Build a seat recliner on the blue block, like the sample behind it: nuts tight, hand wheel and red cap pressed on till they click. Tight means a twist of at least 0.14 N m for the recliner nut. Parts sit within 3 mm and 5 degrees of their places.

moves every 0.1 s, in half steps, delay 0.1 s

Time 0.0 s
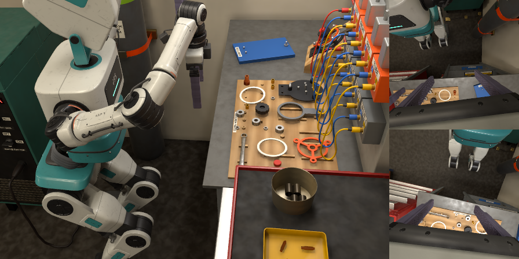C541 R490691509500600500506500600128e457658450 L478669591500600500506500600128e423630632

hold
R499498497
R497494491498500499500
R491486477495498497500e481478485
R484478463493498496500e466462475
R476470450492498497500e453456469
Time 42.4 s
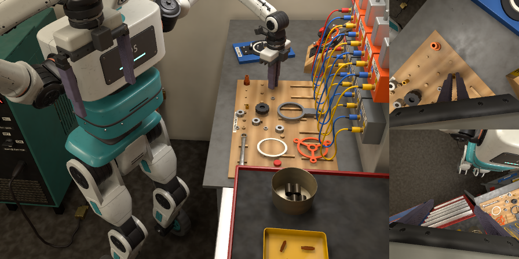C541 R444629425500600500564500577128e376592415 L559733570500600500568500573011e511644623

L498442542e467486521
L499446567e452484528
L500462587e448482528
L501478597
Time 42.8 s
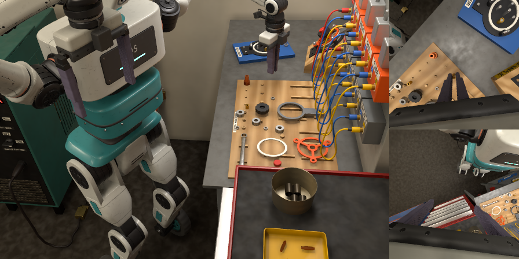C541 R444629425500600500564500577128e376592415 L559721581501600499568500573011e503640627

L501490599502498501500
L501498599
L501500599
L503500600
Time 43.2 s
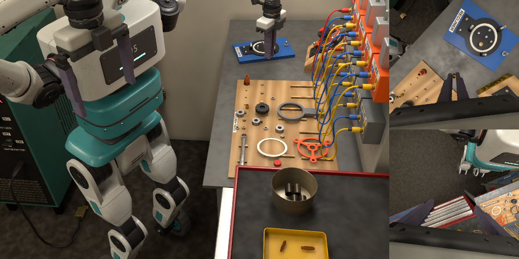C541 R444629425500600500564500577128e376592415 L559719603500600500567500574011e492636632

L503500600
L501500599
L501502599
L501506599501498498500e489510505
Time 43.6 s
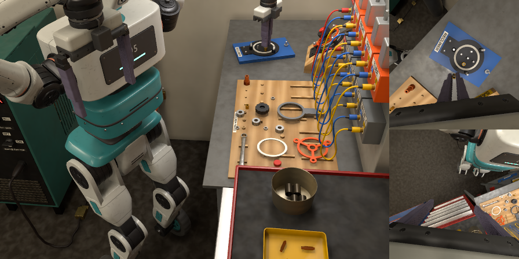C541 R444629425500600500564500577128e376592415 L559720629500600499567501574011e486634634

L500514594
L501522582
L501528556
L502528530
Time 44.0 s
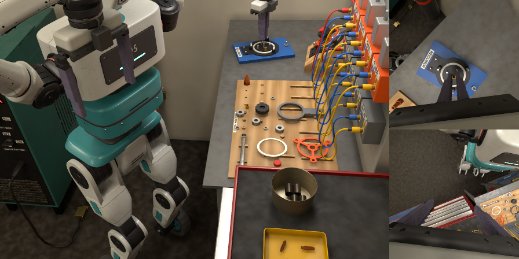C541 R444629425500600500564500577128e376592415 L558723645500600499567500575011e486637634

L501516513
L501504503
hold
hold
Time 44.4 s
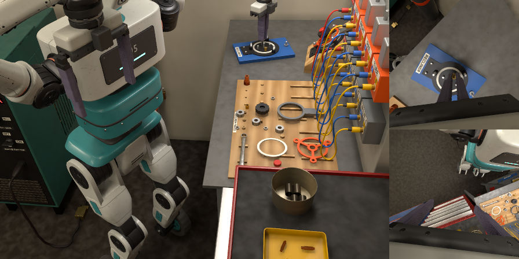C541 R444629425500600500564500577128e376592415 L559726648500600500567500575011e487638634

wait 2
L499502497
L499506497
L500508500
L503510499
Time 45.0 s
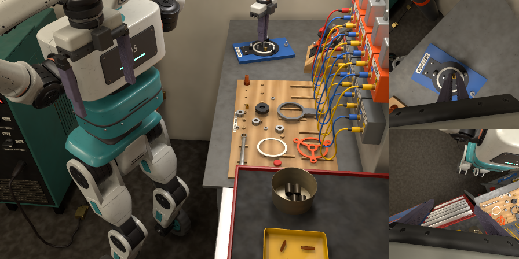C541 R444629425500600500564500577128e376592415 L558727647500600500567500575011e488638634

L500510500
L500510500
L500510500
L500512500
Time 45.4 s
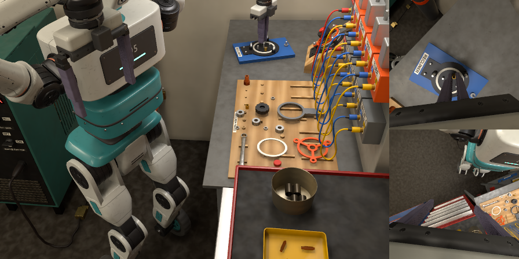C541 R444629425500600500564500577128e376592415 L559730647500600500567500575011e488639634

L500510500
L500508500
hold
L500500500
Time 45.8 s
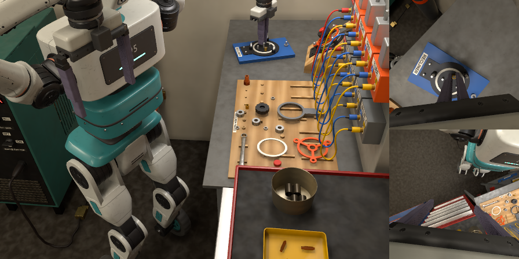C541 R444629424500600500564500577128e376592415 L559731647501600500567500575011e489639634

hold
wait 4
L500500500500500500510
hold
hold
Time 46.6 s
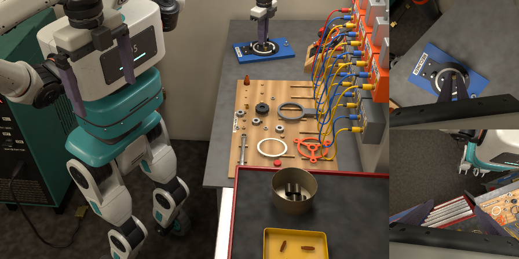C541 R444629425500600500564500577128e376592415 L559731647500600500567500575011e489639634

hold
hold
hold
L500478500
L501456496
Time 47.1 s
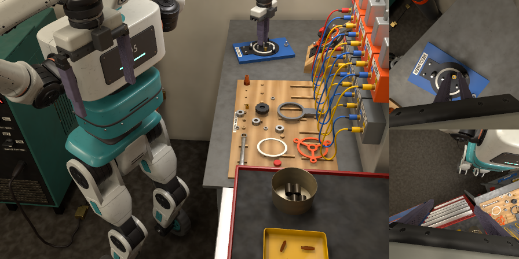C541 R444629425500600500564500577128e376592415 L559731647500600500567500575021e489639634

L499454473500498500500
L498468441499496502500
L498482417499496502500
L500492399500496500500
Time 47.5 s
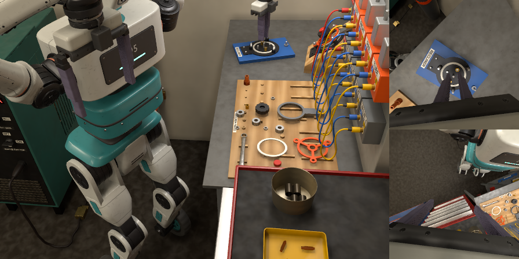C541 R444629425500600500564500577128e376592415 L559722641500600500565500576021e486636634

L497498392
L498500391499498502500
L498502391497496501500
L498502391497496501500
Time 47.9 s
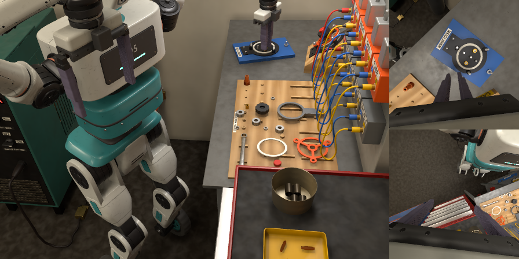C541 R444629425500600500564500577128e376592415 L559721618500600501564499577021e488634633

L498500391499496502500
L497500392500496500500e543522486
L499500393498496499500
L500500392497496501500
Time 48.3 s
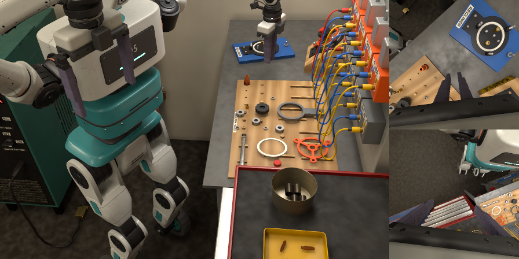C541 R444629425500600500564500577128e376591415 L559721593500600501561499579021e496637631

L498500391499496502500
L498500391
L497500392500496500500
L499500393
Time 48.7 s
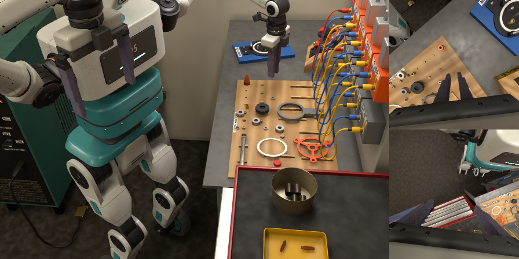C541 R444629425500600500564500577128e376591415 L559721569500600500559500581021e509643624

L498500391497496501500
L498500391497496501500
L499500393500496500500
L500500392
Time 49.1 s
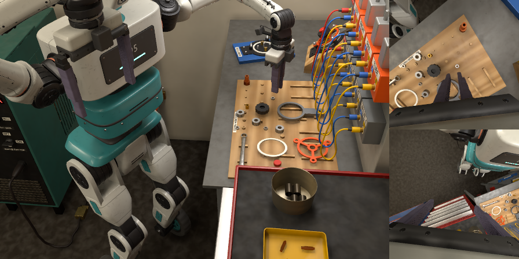C541 R444629425500600500564500577128e376591415 L559721545500600500556500583021e523651611

L498500391498498499500
L497500392498496499500e544522409
L499500393498496499500e538514407
L498500391498496499500
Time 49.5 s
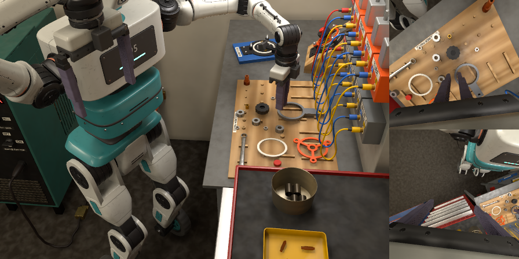C541 R444629425500600500564500577128e376592415 L559721518500600500554500584021e537659586

L498500391500496500500
L499500393500496500500
L499500393
L497500392498498499500
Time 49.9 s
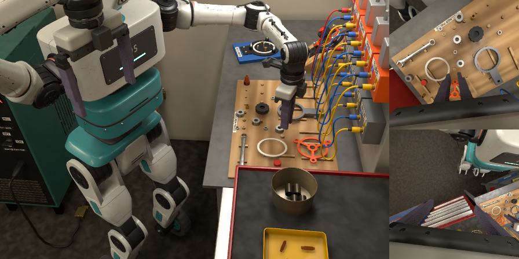C541 R444629425500600500564500577128e376592415 L559721496499600501551500586021e541661569

L498502391498496499500
L500506392
L499514396497496498500
L500522406
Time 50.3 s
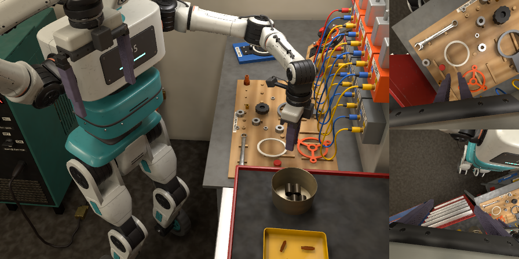C541 R444629425500600500564500577128e376592415 L559722469499600501549500587021e539661538

L500530438499498497500
L503532466499496497500e484502466
L503522488
hold
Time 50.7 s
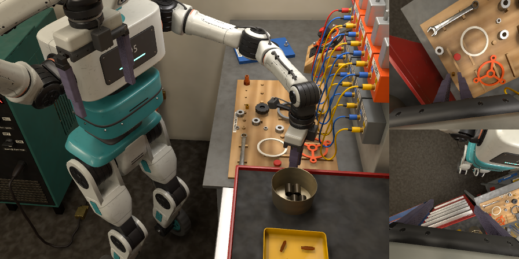C541 R444629424500600500564500577128e376592415 L559728457500600501546499589021e535662528

hold
hold
hold
L500512500
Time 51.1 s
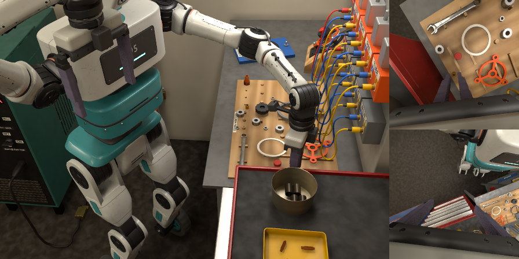C541 R444629425500600500564500577128e376592415 L559728457500600500546500589021e535662528

L500522500
L500524500
L500520500
L500512500
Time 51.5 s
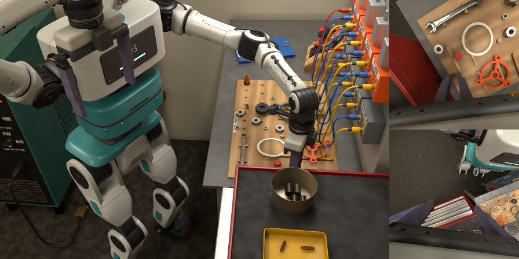C541 R444629425500600500564500577128e376592415 L559732457500600500546500589021e534664528

hold
hold
L500500500500500500478
hold
hold
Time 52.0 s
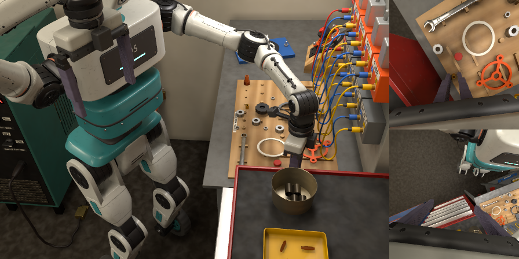C541 R444629425500600500564500577128e376592415 L559733457500600500546500589020e534665528

hold
hold
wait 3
L500472507
L501444520
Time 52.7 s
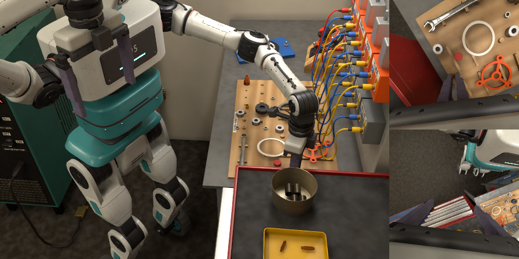C541 R444629424500600500564500577128e376592415 L559731458501600500546500589011e535664529

L503436553
L503446582
L506466600
L506484607e520494607
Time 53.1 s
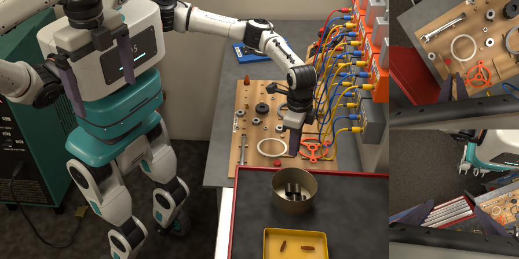C541 R444629425500600500564500577128e376592415 L559720471501600499547500589011e539661541

L506494610
L505500611
L505502611
L506502610
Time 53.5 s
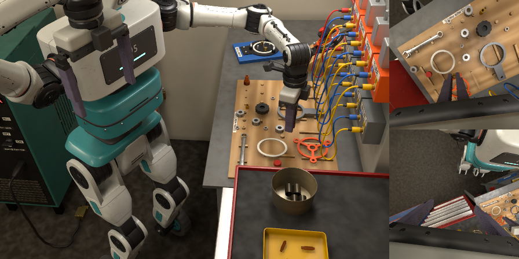C541 R444629425500600500564500577128e376592415 L560719495501600500546500589011e542660565

L506500610
L505502611
L506500610501498503500
L506500610
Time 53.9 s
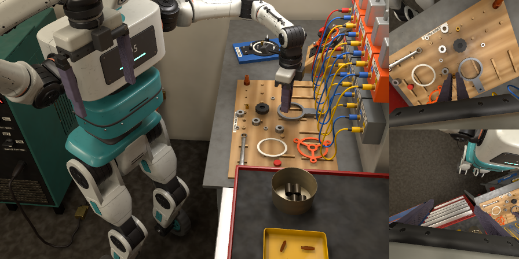C541 R444629425500600500564500577128e376592415 L561719520501600500546500589011e537659588

L506500610
L507500608
L506500610
L505500609
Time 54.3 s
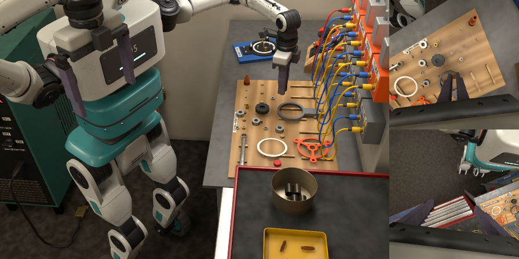C541 R444629425500600500564500577128e376592415 L562719544500600499546501589011e526653608

L507500608
L507502608
L505500609e439468548
L506500610e443472539
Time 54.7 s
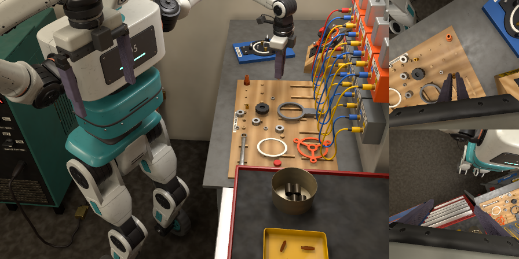C541 R444629425500600500564500577128e376592415 L563719572500600499546501589011e509643624

L507500608e447476532
L506500610503498499500e452478526
L506500610e454482522
L505500609
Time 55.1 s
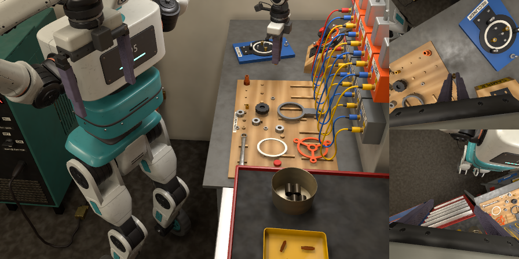C541 R444629425500600500564500577128e376592415 L564719593500600500545500589011e501639628

L506500607
L506500610
L506502610
L506504607
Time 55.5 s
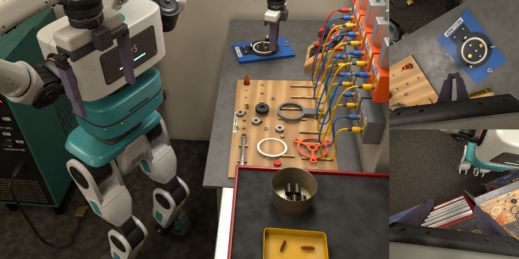C541 R444629425500600500564500577128e376592415 L565719617500600500545500589011e493636631

L508512604
L506520595
L505528565
L503530535
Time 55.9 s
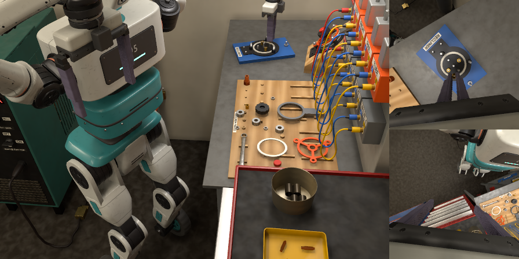C541 R444629425500600500564500577128e376592415 L566723640500600499545500589011e494637632

L500518514
hold
L500500500
hold
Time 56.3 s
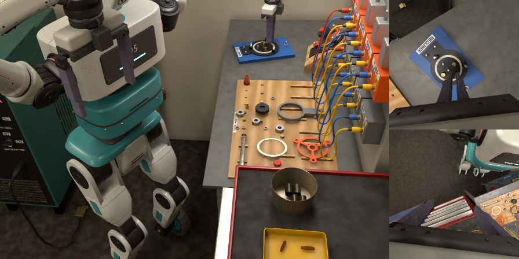C541 R444629425500600500564500577128e376592415 L566726642500600500545500589011e494638631

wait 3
L501502498
L501506498
L500508500
L500510500
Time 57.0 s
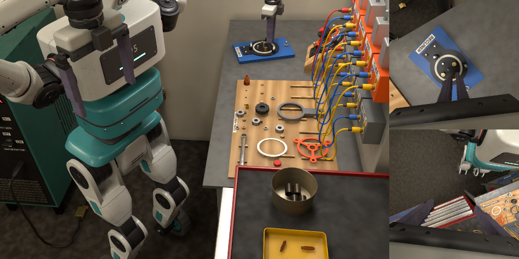C541 R444629425500600500564500577128e376592415 L566727642500600500545500589011e495638631

L500510500
L501510498
L501510498
L500510500
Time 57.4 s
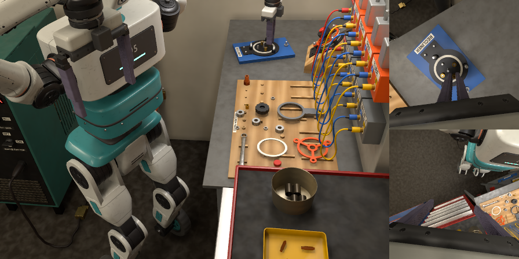C541 R444629425500600500564500577128e376592415 L566729642500600500545500589011e495639631

L500510500
L500508500
hold
hold
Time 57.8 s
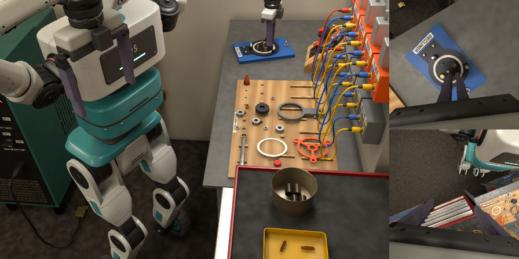C541 R444629424500600500564500577128e376592415 L566730642500600500545500589011e495639631

hold
L500502500
hold
hold
hold
L500500500
hold
hold
hold
L500500500500500500510
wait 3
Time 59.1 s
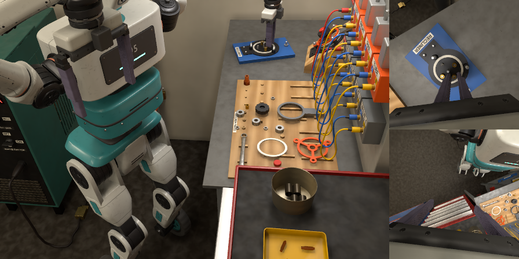C541 R444629425500600500564500577128e376592415 L566730642500600500545500589021e495639631

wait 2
L499480494
L494460484500498500500
L482460455
L474468427
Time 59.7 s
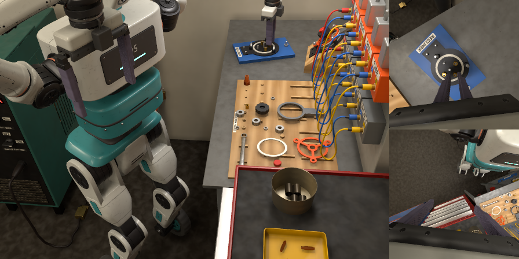C541 R444629425500600500564500577128e376592415 L565725639500600501544499590021e492636632

L468480411499498502500
L465492405
L464500402
L463500401497498501500
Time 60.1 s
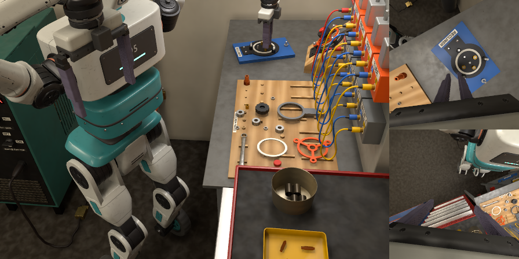C541 R444629425500600500564500577128e376592415 L559721622500600501543499590021e488633633

L464500399e500500500
L466500400499498502500e507508500
L466502403
L464502402499498502500
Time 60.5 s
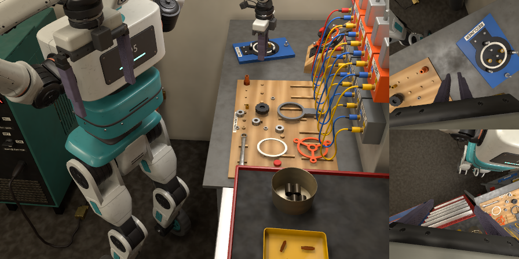C541 R444629425500600500564500577128e376592415 L552721599500600501542499591021e488632633

L464500402
L464500402
L464500402497498501500
L464500402
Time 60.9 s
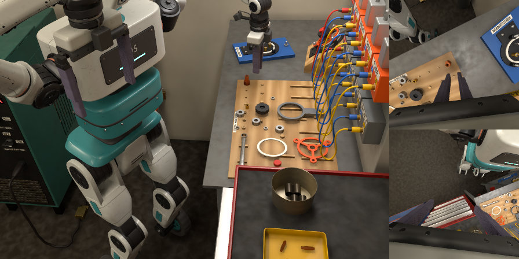C541 R444629425500600500564500577128e376592415 L544721577500600501541499591021e495634630

L464504402
L466508403500498500500
L467516409
L471524418
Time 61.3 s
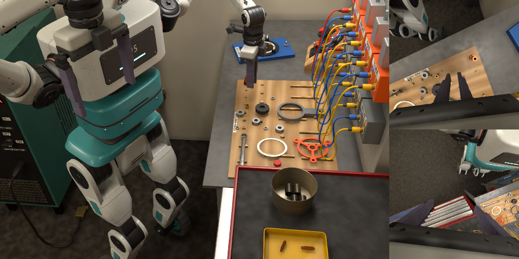C541 R444629425500600500564500577128e376592415 L537722555501600500540499592021e509642624

L480528443499498502500
L488528471
L495518489
L499506497
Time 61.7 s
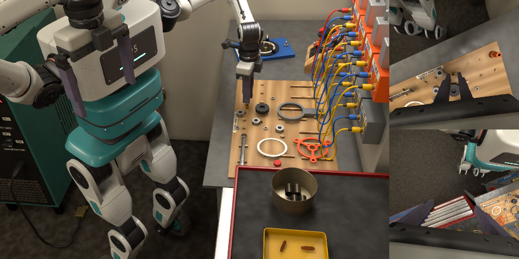C541 R444629424500600500564500577128e376592415 L532728542500600501539499592021e520650615

hold
hold
L500500500
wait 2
L500510500
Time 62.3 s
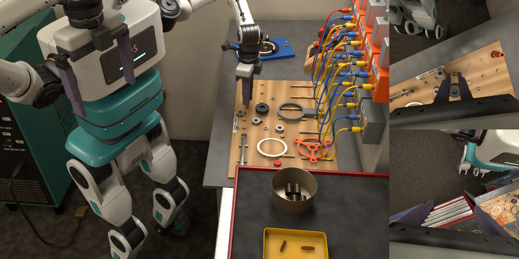C541 R444629425500600500564500577128e376592415 L532728542500600500539500592021e520650615

L500520500
L500524500
L500520500
L500510500
